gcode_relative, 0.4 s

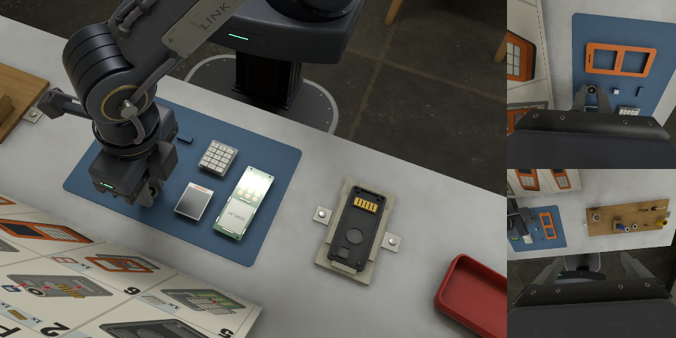R 427 -163 1075, 0 0 -100, 0 -100 0, 110. L 514 86 823, 0 0 -100, -100 -1 0, 19. Camera 735 313 1386, -47 -18 -87, -40 91 3

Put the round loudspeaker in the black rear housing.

T2 G91 G1 X0.1 Y-0.3 Z4.4 A-0.1 B-0.2 C0.0 S14.9
